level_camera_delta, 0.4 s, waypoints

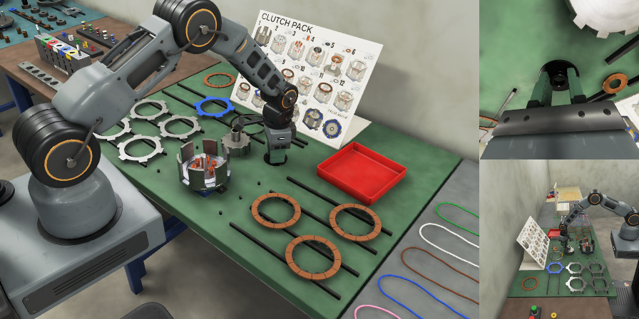R 94 687 891, 0 100 0, -13 0 99, 29. Base. Camera 703, 0 62 78, 100 1 0

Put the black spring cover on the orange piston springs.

R496479498500500501490 B500500500
